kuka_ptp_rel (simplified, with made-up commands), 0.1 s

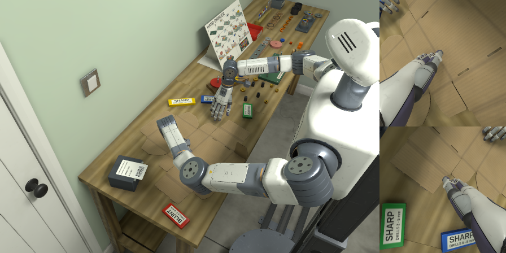R joints 41 55 -58 82 72 -73 -58, 488 -403 62, -11 -50 -86, 17 84 -51, 30, tips 55 104 74, 27 143 96, 5 153 101, -18 144 97, -40 121 88. L joints 56 3 -71 48 66 -71 -63, 577 14 30, 11 39 -91, 20 89 40, 32, tips 55 -104 74, 27 -144 97, 6 -158 95, -18 -145 98, -39 -121 88. Torso joints 872. Base. Camera 130 730 1136, 31 -61 -73, -88 -47 2

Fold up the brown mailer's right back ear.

R: GRIP(29.6)
L: GRIP(16.3)
